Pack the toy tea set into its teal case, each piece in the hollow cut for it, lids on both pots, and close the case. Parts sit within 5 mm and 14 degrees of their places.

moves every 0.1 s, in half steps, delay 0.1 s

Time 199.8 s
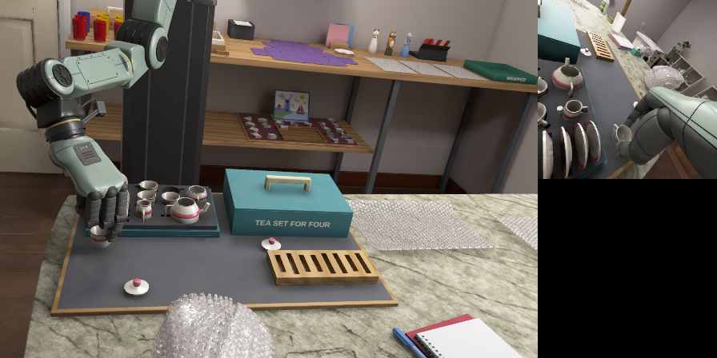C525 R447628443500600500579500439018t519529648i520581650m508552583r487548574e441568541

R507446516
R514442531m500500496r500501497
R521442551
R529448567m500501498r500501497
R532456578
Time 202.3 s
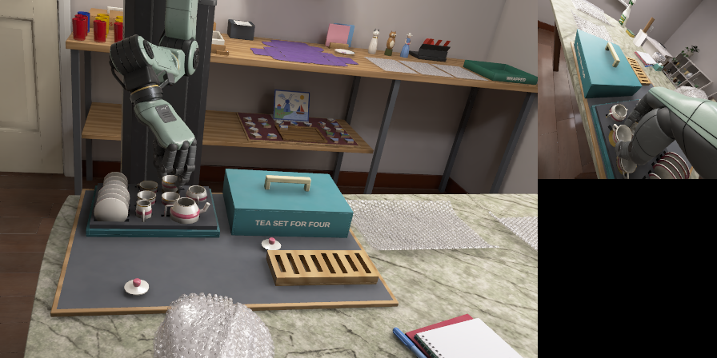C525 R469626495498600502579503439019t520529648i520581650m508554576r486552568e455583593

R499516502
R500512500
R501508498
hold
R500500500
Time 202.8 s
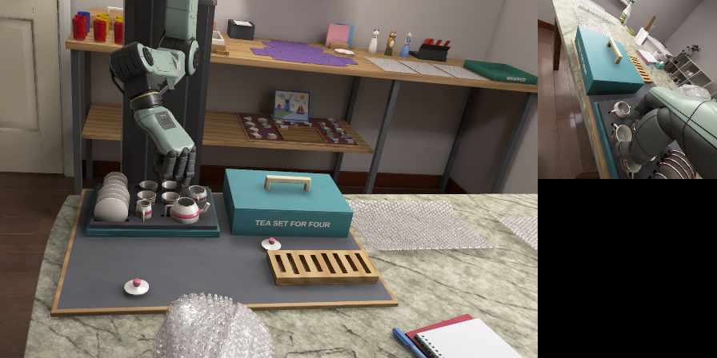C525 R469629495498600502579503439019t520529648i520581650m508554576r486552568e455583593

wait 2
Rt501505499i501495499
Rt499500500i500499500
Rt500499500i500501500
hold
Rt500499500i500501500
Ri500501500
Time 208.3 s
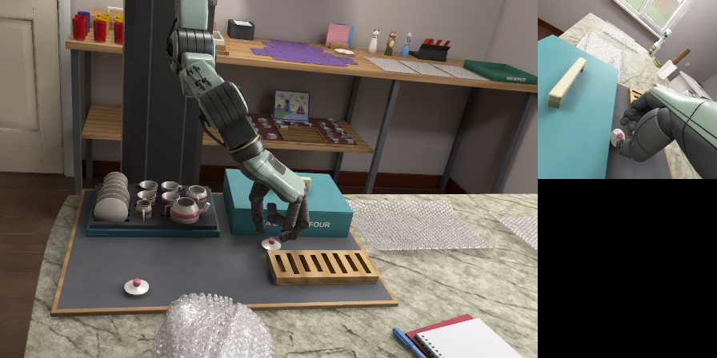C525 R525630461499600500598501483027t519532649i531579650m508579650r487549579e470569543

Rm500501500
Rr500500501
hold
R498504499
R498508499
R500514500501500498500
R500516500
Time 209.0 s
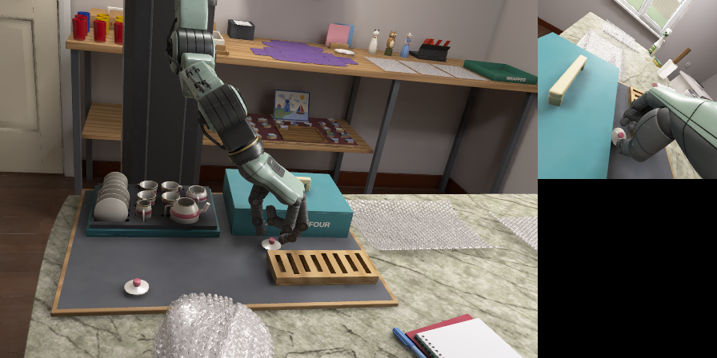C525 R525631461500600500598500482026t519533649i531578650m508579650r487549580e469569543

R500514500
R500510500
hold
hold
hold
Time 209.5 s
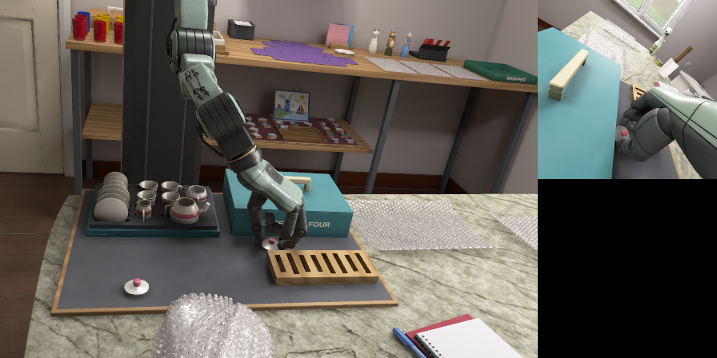C525 R525634461500600500598500482026t519533649i531578650m508579650r487549580e469569543

Rt500504500i500496500m500496500
Rt500506500i500494500m500495500
Ri500494500m500495500
Rt500505500i500494500m500495500
Rt500505500i500494500m500495500
Rt500505500i500494500m500495500
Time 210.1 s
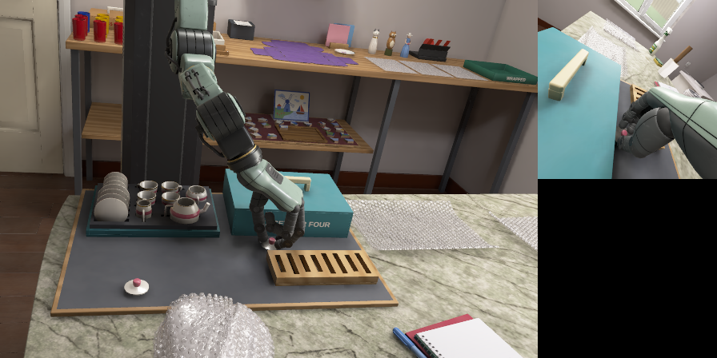C525 R525634461500600500598500482012t520540649i531571650m508572650r487549580e469569543

Rt500505500i500493500m500495500
Rt500500499i500494500m500495500
Ri499498499m500494500
Rt500504499i499496498m500499499
Rt501510498i499496498m500499498r500500498
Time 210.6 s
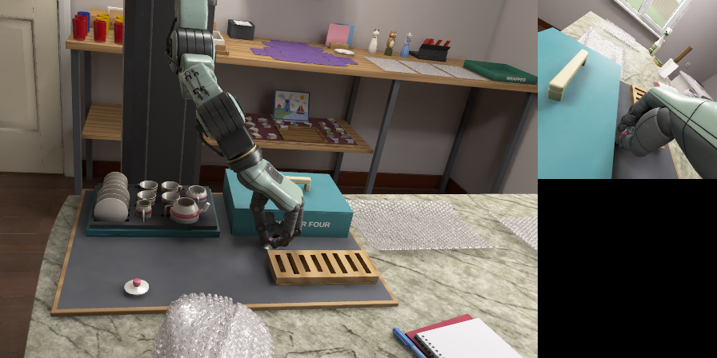C525 R525634461500600500598500482004t519541649i531564650m508564650r487549580e469569543

Rt501511498m500500499r500500496
R500496500t501508498
R500488500t501506499m500497499r500500496
R500474500r500500497
R500458500r500500497
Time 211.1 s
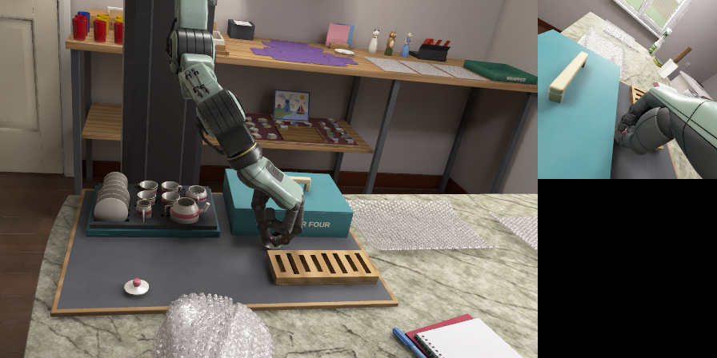C525 R525631461500600500598500482002t519544649i531564650m508566650r487549575e469569543

R495446504t501506498r500501497
R488438509
R473438519
R455444534t501507498i499495499r500501498
R438456548t501508498m499496498r500501498
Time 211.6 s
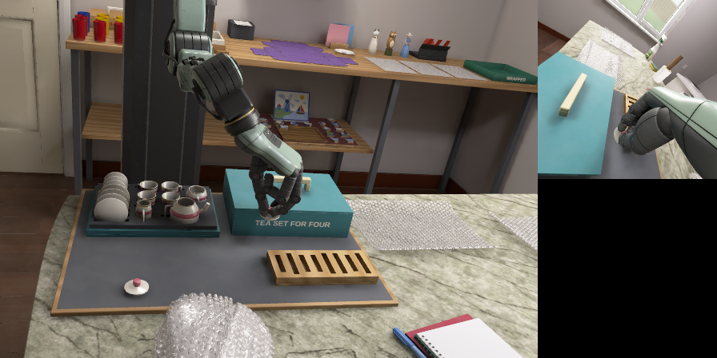C525 R519615465500600500598500482002t519544649i531564650m509566650r487550571e466572548

R426468557r500501497
R420484560
R420498560t501508498i498495498m500497499r500501498
R420512560502498501500
R421526561
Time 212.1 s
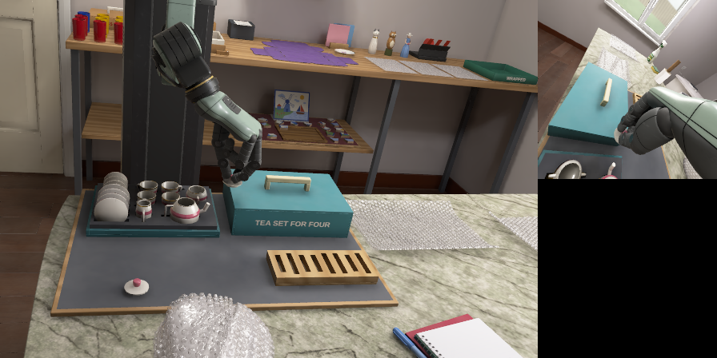C525 R500611480501600499598499482001t519545649i531563651m508565649r487551568e459578560

R429536556
R440542544
R459540532
R478530518
R490518506t502507498i499496499m500498499
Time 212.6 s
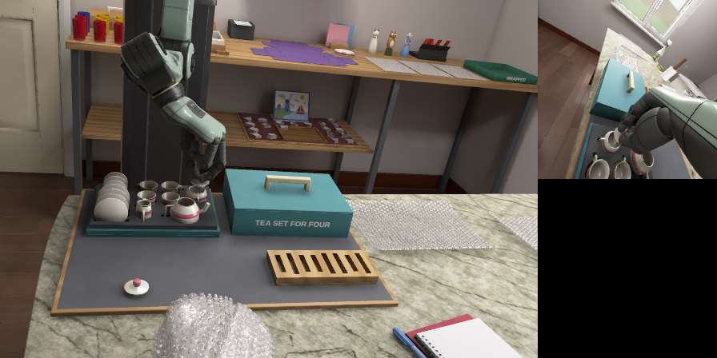C525 R484620492501600500599499483001t519545649i531563650m508566650r487552568e454582576

R496508502t501506498r500499501
Rr500499502
Ri499496498
Rr500500502
R501502498
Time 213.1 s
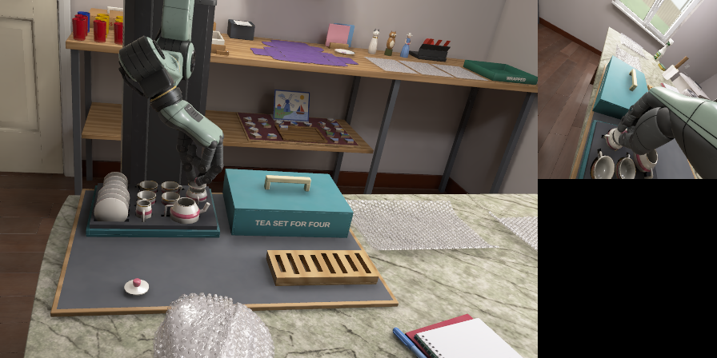C525 R483622493500600500599500483001t519544649i531563650m508566650r487551569e454582577

R503506499502500501500
R502508501
R500512500
R500514500
R500512500
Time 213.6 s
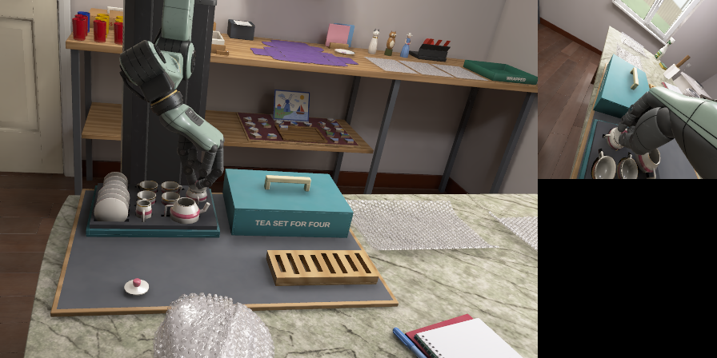C525 R484624493500600501599500483001t519545649i531564650m508566650r487551570e454582577

hold
R499502502
hold
R500502500
Rt502507498
Rt501504499i499498499m500499499
Rt499500500i500501500m500499500
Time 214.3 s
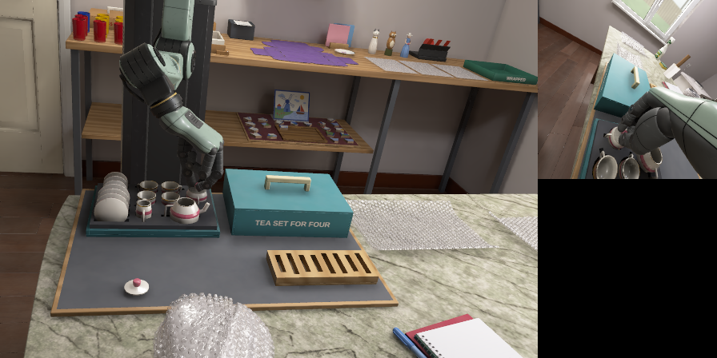C525 R484625493500600501599500483001t519544649i531563650m508566649r487551570e454582577

Rt500499500m500501500
Rt500499500i500501500
Rt500499500i500501500m500502500
Rt500499500i500502500m500502500
Rt500495500i500506500m500506500
Rt501492500i501513501m500510501r500498504
Rt501491500i501516500m500513500r500499506
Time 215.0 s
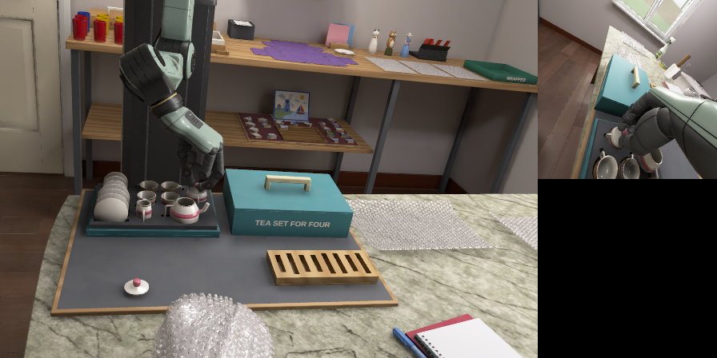C525 R484625493500600501599500483007t518541649i531566650m508569649r487551570e454582577

Rt501495500i499514499m500507500r500499506
Ri499504499m500502500r500499505
Ri499498500
R500496500
R500490500r500500501
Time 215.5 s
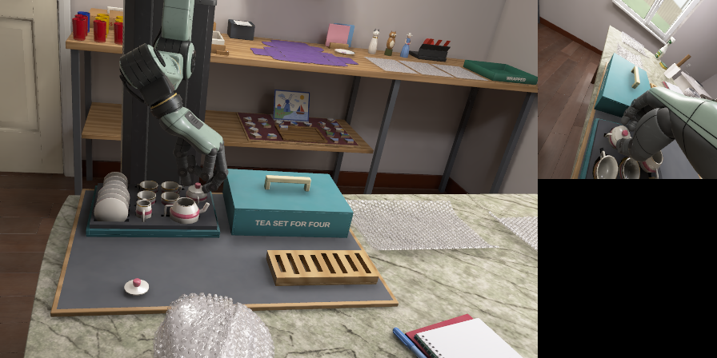C525 R484625493500600501599500483028t519533649i531581649m508579650r487548579e454582577

R499478497500502500500
R498468492
R496466479500506500500
R493466459502512501500
R489474438502518501500
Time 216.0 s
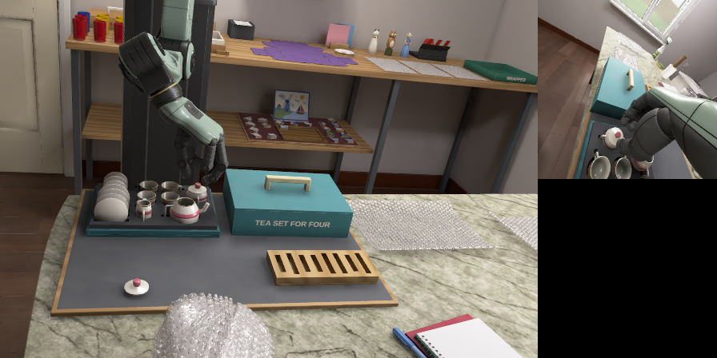C525 R483619491500600501598500481027t519533649i530579650m508579650r487548579e454581574

R485486422500524500500
R484494415498526499500
R484496410498528499500
R482498407497528501500
R482500407497528501500
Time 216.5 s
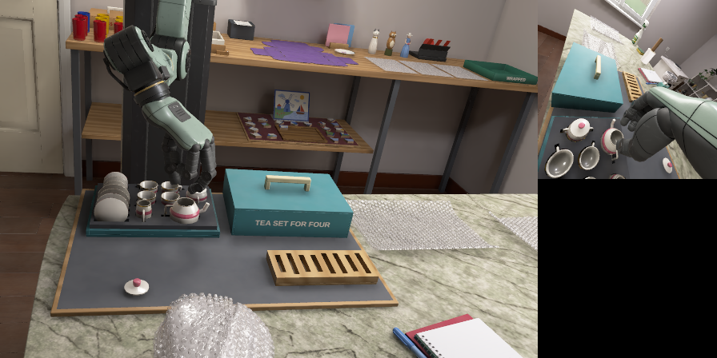C525 R479615467500600502590501457027t519533649i530579650m508579650r487548580e453576556

R483502409497528501500
R483500409497528501500
R482506407497528501500
R482516407497528501500
R483528409497528501500
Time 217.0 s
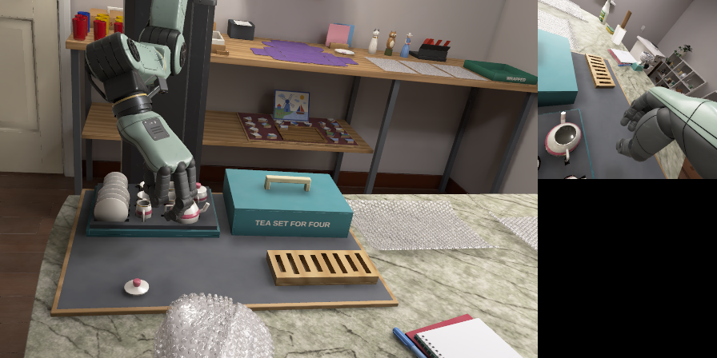C525 R473616441500600502575501434027t519533649i530579650m508579650r487548580e452568539

R484538415497526501500
R486544423496524502500
R490544437496520502500
R492538457496514500500
R495528476496508500500
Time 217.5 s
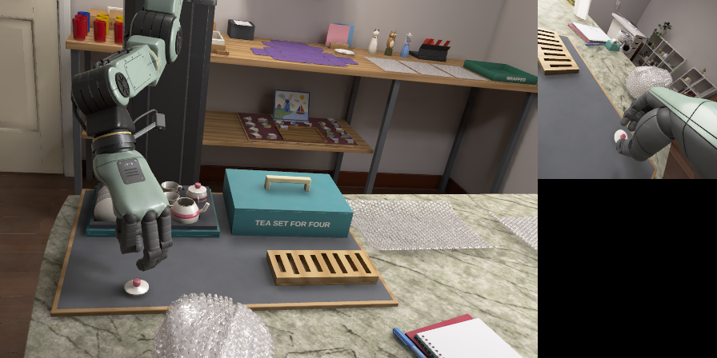C525 R470626421500600502560502420027t519533649i530579650m508579650r487548580e452559527

R496518491
hold
hold
hold
hold
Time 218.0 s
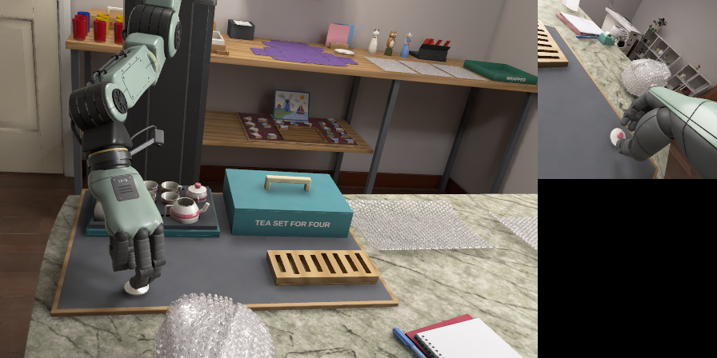C525 R469630418500600500557500418027t519533649i530579650m508579650r487548580e451557524

R501504498
R501510498
R500514500
R500516500
R500514500
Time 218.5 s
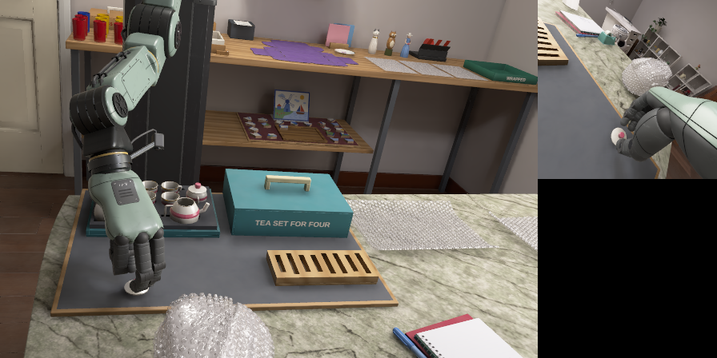C525 R469632418500600500558500418027t519533649i530579650m508579650r487548580e451556523

R500510500
hold
hold
hold
Rt500504500i500497500m500497500
Rt500506500i500496500m500495500
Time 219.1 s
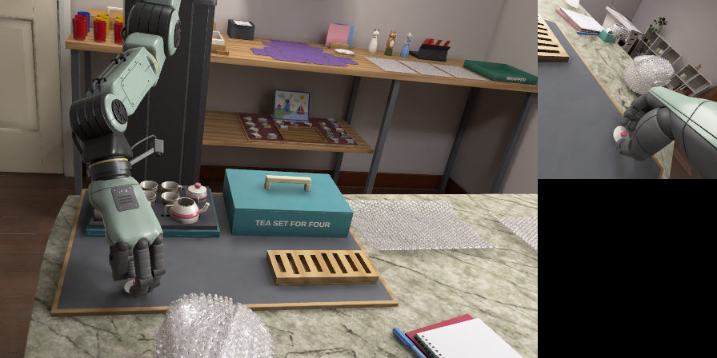C525 R469634417500600500558500418026t519534649i530579650m508579650r487548580e451556523

Ri500496500m500495500
Rt500505500i500496500m500495500
Rt500505500i500496500m500495500
Rt500505500i500496500m500495500
Rt500505500i500496500m500495500
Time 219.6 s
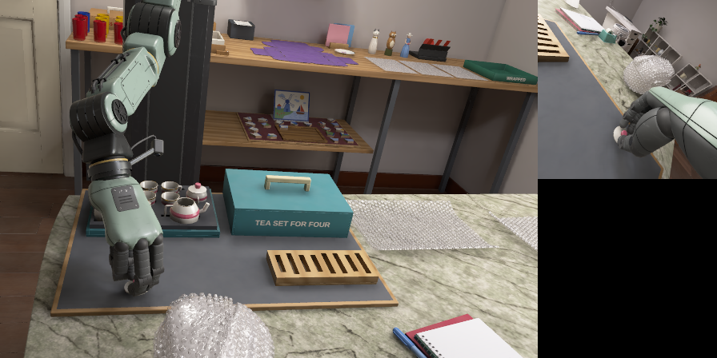C525 R469634417500600500558500418011t520542649i530572650m508571650r487548580e451556523

Rt500505500i500495500m500495500
Rt500500499i500495500m500495500
Ri500499500m500495500
Rt500506498i500499499m500499499
Rt501512498i499499499m500500499r500500497
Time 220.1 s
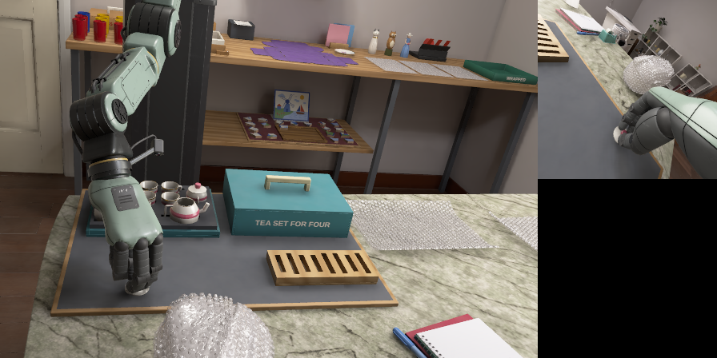C525 R469634417500600500558500418004t520543649i531568650m508564650r487548580e451556523

R501498503t500509498r500500496
R501490505i499497499m500499499
R504478516t500504499m500497499r500500497
R507466532r500500497
R509462544t501505499i500495499r500500497
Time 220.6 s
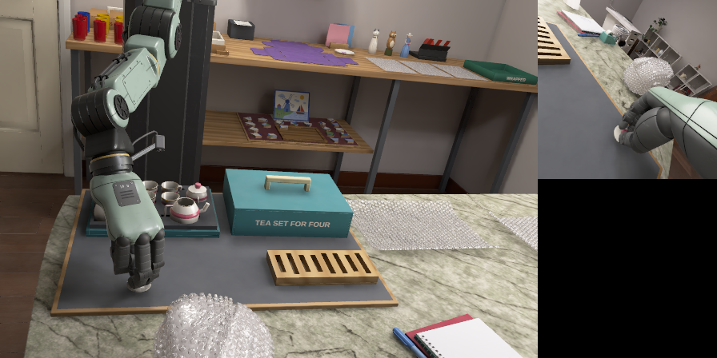C525 R470630420500600500558500418002t519546649i530569650m508566650r487549575e452561529

R511462553t501507498r500501497
R512464560t501508497m500497498r500501497
R514464568i499496498r500501497
R517464579t501508498i498495498r500501497
R519468587i498494498
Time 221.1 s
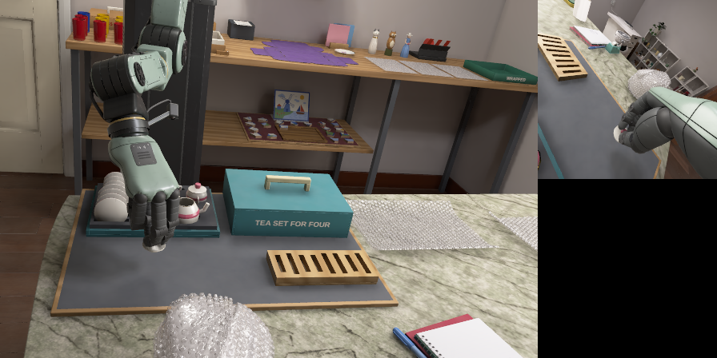C525 R473621434500600499557499418000t520547648i531569650m508565649r487550570e453570543

R520478590
R519490592r500501499
R519498592
R519502584
R516506569
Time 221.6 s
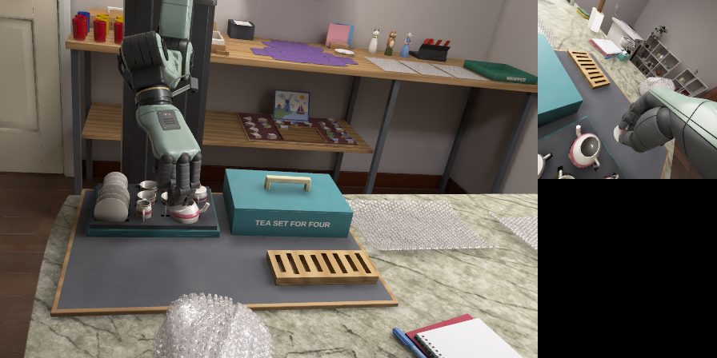C525 R478616459500600499557499418000t520547649i531569650m508565649r487551568e455579565

R511508553
R506512529
R502512513
R500508504
hold
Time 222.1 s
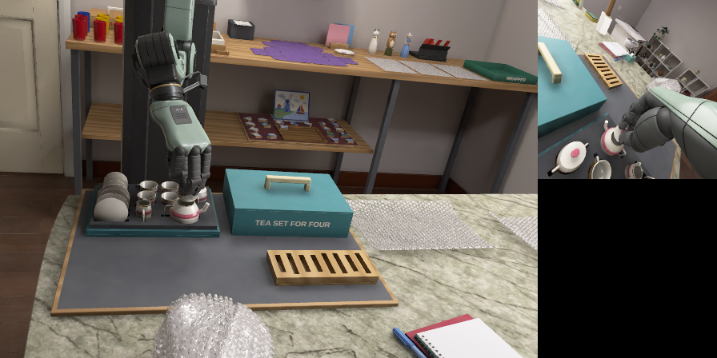C525 R480618472500600499557500418000t520547649i531569650m508565649r487551568e455582577

hold
R498500499503500499500
R497502501
R497504501501500498500
R497506501
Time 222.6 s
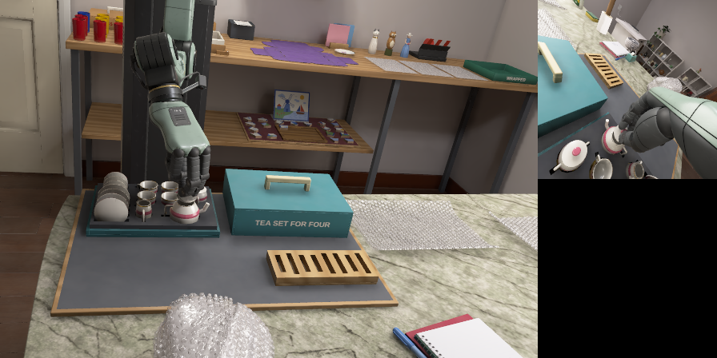C525 R480619472500600501558501418000t520547649i531569650m508565649r487551568e455582577

R497510501
R500512500
R500512500
R500510500
Ri499493498m500499500
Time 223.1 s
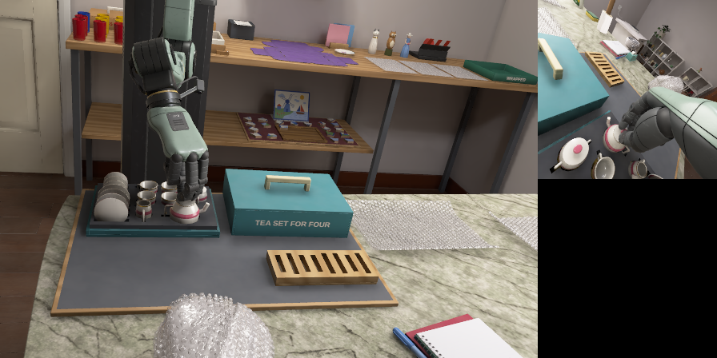C525 R480621472501600501558500418000t520547649i531569650m508565649r487551568e455582577

hold
R500504500
hold
Rt501506498i499496498
R500506500t500502500i500499500m500499500
Rt500499500i500501500m500501500
hold
Rt500499500i500501500m500502500
R500506500i500502500m500502500
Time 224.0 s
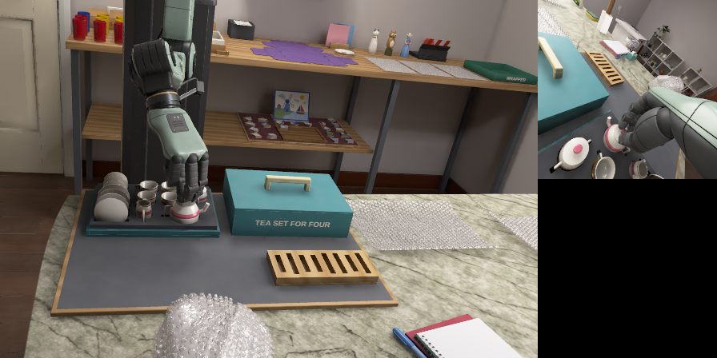C525 R480621472501600501558500418003t519545649i531569650m508565649r487551568e455582577

Rt500497499i500504500m500505500
Rt500493499i500509500m500509501r500499503
Rt500490499i500513500m500513501r500498507
Rt500489500i500516500m500516501r500497508
Rt500489501i499513500m500519501r500499507
R502492501t500491500i499506500m500518500r500500505
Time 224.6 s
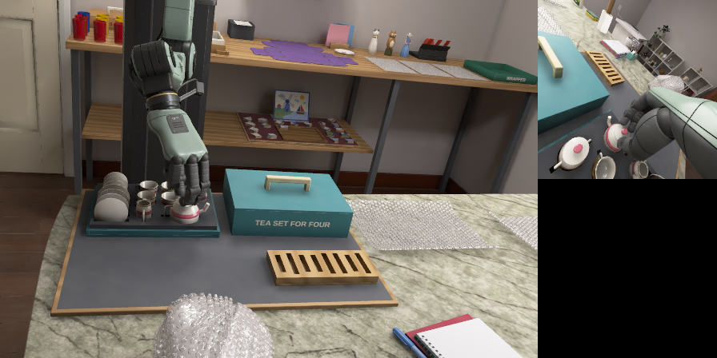C525 R480622472501600501557500418030t519534648i531584650m508581649r487548575e455582577

R502480501i500499500m500507500r500500503
R510464503500502500500m500497500r500500502
R522452510500506500500m500493500
R544448520500510500500m500494500
R567452531500516500500
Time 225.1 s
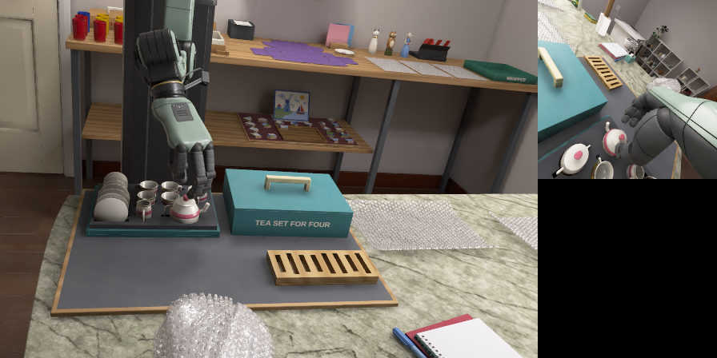C525 R482615473501600501556500417042t519527648i531586650m508589649r487549579e456582577

R583464536500520500500
R590480540500522500500
R594492542500522500500
R595498540500522500500
R595500540500522500500
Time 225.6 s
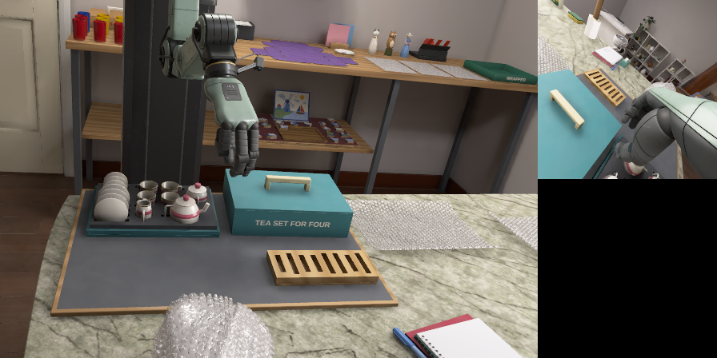C525 R507606484500600500537500407040t519526648i531585650m508586649r487549580e460582583

R594500542500520500500
R583508536501518498500
R570518531501516498500
R549522523500512500500
R525520512500506500500
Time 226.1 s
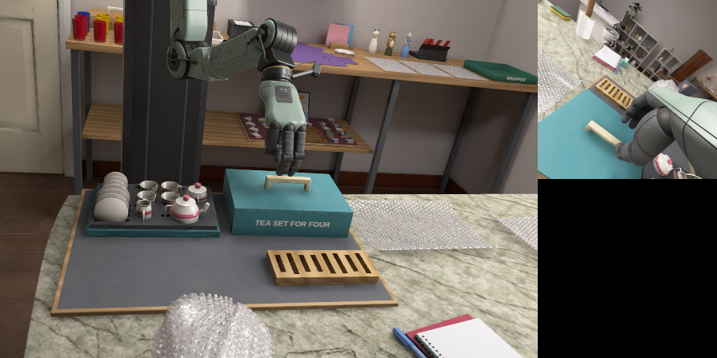C525 R529608493500600500520500402040t519526648i531585650m508586649r487549580e464582582

R510514503
R502504501501500498500
hold
hold
R500506500
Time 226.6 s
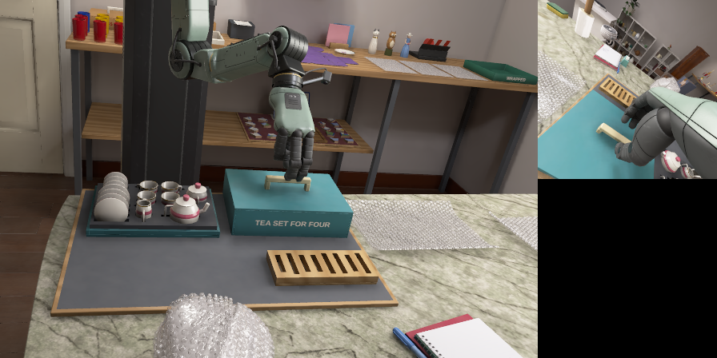C525 R532611495500600500517500402040t519526648i531585650m508586649r487549580e465582582

R500512500
R498520499
R498522499
R500520500
R499514502
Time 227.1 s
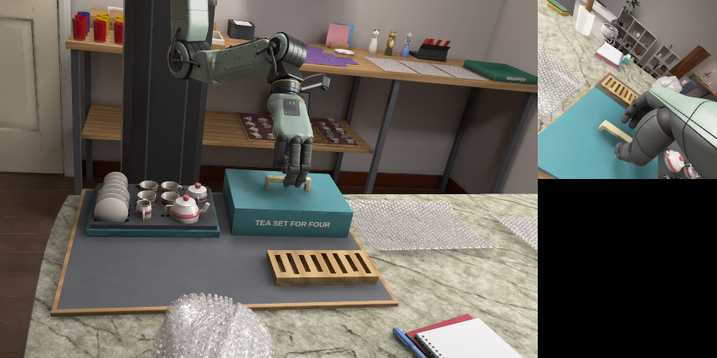C525 R532615495500600500518500402040t519526648i531585650m508586649r487549580e464582583

R500506500
R500502500
hold
hold
Rt500502500i500498500m500497500
Rt500503500i500496500m500496500
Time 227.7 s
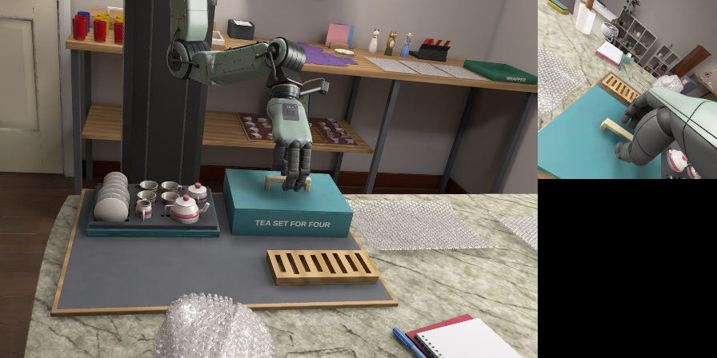C525 R532617495500600500518500402039t519527648i531585650m508585649r487549580e464582583

Rm500496500
Rt500503500i500496500m500496500
Rt500503500i500496500m500496500
Rt500503500i500496500m500496500
Rt500503500i500496500m500496500
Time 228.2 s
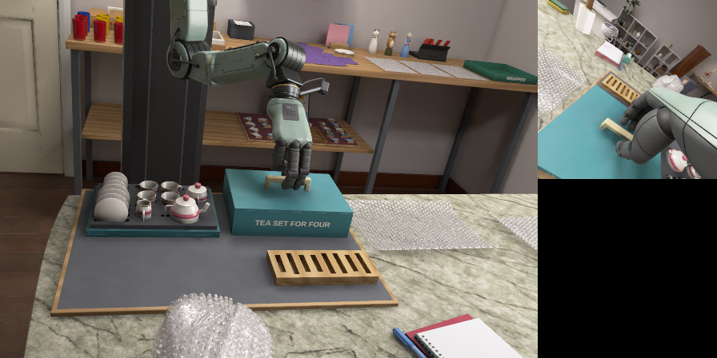C525 R532617495500600500518500402029t519531648i531579650m508579649r487549580e464582583

Rt500503500i500496500m500496500
Rt500504500i500496500m500496500
Rt500504500i500496500m500496500
Rt500504500i500496500m500496500
Rt500504500i500496500m500496500
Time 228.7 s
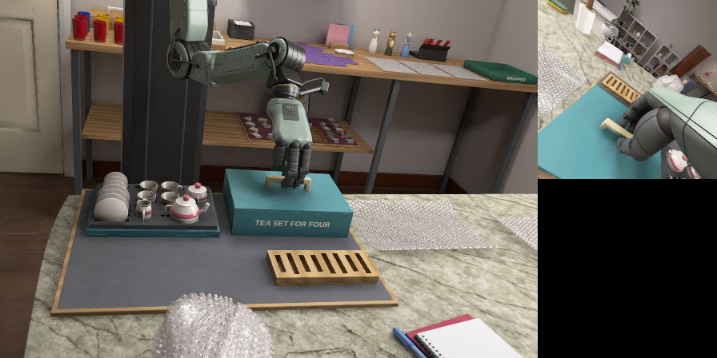C525 R532617495500600500518500402018t519536648i531573650m508572650r487549580e464582583

Rt500504500i500496500m500496500
Rt500504500i500496500m500496500
Rt500499500i500495500m500501500
Rt500504499i499499499m500499499
Rt501512496i498497498m500495497r500500497
